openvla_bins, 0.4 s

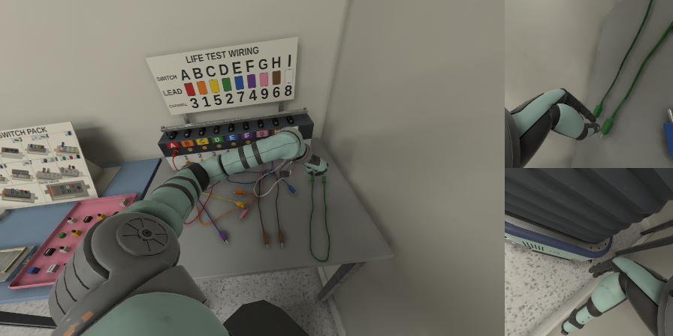R 315 880 431, 28 92 27, -18 -23 96, 81, tips 13 -10 103, 18 89 104, 3 90 105. L 223 21 606, 20 40 90, -96 -11 26, 0, tips 12 -32 104, 13 -47 105, 5 -37 62. Base. Head 41 37. Camera 1346, -10 -72 -69

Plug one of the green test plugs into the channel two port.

128 128 128 128 128 128 255 128 128 128 128 128 128 128 128 128 129 132 137 128 129 129 0 128 128 128 128 128 128 128 128 128 128 128 128 128 128
